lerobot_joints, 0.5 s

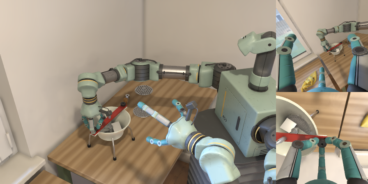R joints 87 28 -76 64 -142 126 150, 621 -232 181, -1 0 -100, 94 35 -1, 20, tips 0 -18 146, 16 9 146, -16 9 146. L joints 64 55 -27 134 -102 52 -80, 430 101 477, 43 -90 -7, -88 -44 17, 142, tips 0 82 147, 71 -41 147, -71 -41 147. Torso joints 359. Base. Camera 627 789 1050, -16 -81 -56, -98 21 -1
{"right_j1.pos": 87.3, "right_j2.pos": 28.2, "right_j3.pos": -75.8, "right_j4.pos": 64.0, "right_j5.pos": -142.0, "right_j6.pos": 125.6, "right_j7.pos": 149.9, "right_grip.pos": 14, "right_thumb_x.pos": 0.0, "right_thumb_y.pos": -17.9, "right_thumb_z.pos": 146.1, "right_index_x.pos": 16.1, "right_index_y.pos": 8.6, "right_index_z.pos": 145.8, "right_middle_x.pos": -16.0, "right_middle_y.pos": 8.7, "right_middle_z.pos": 146.2, "left_j1.pos": 64.2, "left_j2.pos": 55.5, "left_j3.pos": -27.0, "left_j4.pos": 133.5, "left_j5.pos": -102.1, "left_j6.pos": 52.2, "left_j7.pos": -80.2, "left_grip.pos": 100, "left_thumb_x.pos": 0.0, "left_thumb_y.pos": 82.0, "left_thumb_z.pos": 146.6, "left_index_x.pos": 71.1, "left_index_y.pos": -41.0, "left_index_z.pos": 146.5, "left_middle_x.pos": -71.1, "left_middle_y.pos": -41.0, "left_middle_z.pos": 146.5, "t1.pos": 358.5, "forward.pos": 0.0, "left.pos": 0.0, "turn_left.pos": 0.0}

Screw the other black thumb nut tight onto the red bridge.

{"right_j1.pos": 88.1, "right_j2.pos": 28.6, "right_j3.pos": -77.5, "right_j4.pos": 64.6, "right_j5.pos": -140.2, "right_j6.pos": 124.1, "right_j7.pos": 141.1, "right_grip.pos": 18, "right_thumb_x.pos": 0.0, "right_thumb_y.pos": -21.0, "right_thumb_z.pos": 146.2, "right_index_x.pos": 19.2, "right_index_y.pos": 10.4, "right_index_z.pos": 146.1, "right_middle_x.pos": -18.8, "right_middle_y.pos": 10.3, "right_middle_z.pos": 146.5, "left_j1.pos": 64.2, "left_j2.pos": 55.5, "left_j3.pos": -27.1, "left_j4.pos": 133.5, "left_j5.pos": -102.1, "left_j6.pos": 52.2, "left_j7.pos": -80.2, "left_grip.pos": 100, "left_thumb_x.pos": 0.0, "left_thumb_y.pos": 82.0, "left_thumb_z.pos": 146.6, "left_index_x.pos": 71.1, "left_index_y.pos": -41.0, "left_index_z.pos": 146.5, "left_middle_x.pos": -71.1, "left_middle_y.pos": -41.0, "left_middle_z.pos": 146.5, "t1.pos": 358.5, "forward.pos": 0.0, "left.pos": 0.0, "turn_left.pos": 0.0}
